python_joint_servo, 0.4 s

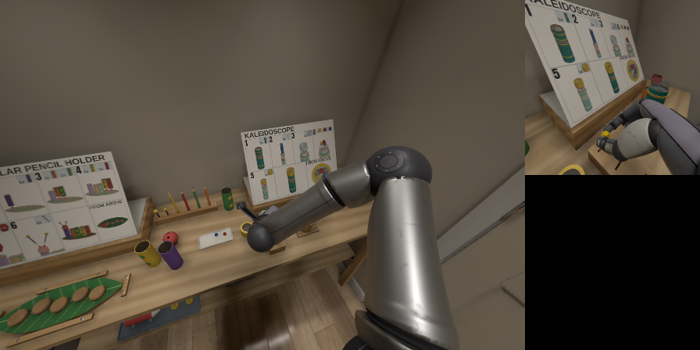R joints 128 34 34 130 45 78 12, 503 -155 142, 66 20 -73, 29 -96 0, 2, tips 13 28 104, 14 49 105, 5 38 53, -9 37 47. Torso joints 735. Base. Head -19 39. Camera 132 -29 639, 73 -25 -64, -32 -95 0
arm.servo_j([2.241, 0.599, 0.585, 2.272, 0.782, 1.354, 0.210])
arm.gripper.move(0.002)
arm.move_thumb(0.013, 0.028, 0.104)
arm.move_index(0.014, 0.049, 0.105)
arm.move_middle(0.005, 0.038, 0.053)
arm.move_ring(-0.009, 0.037, 0.047)
torso.move(0.735)
base.move(0.000, 0.000, 0.000)
head.move(-0.327, 0.687)

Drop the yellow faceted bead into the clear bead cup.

arm.servo_j([2.535, 0.884, 0.401, 2.329, 0.856, 1.389, 0.033])
arm.gripper.move(0.000)
arm.move_thumb(0.014, 0.040, 0.100)
arm.move_index(0.015, 0.038, 0.101)
arm.move_middle(0.005, 0.038, 0.052)
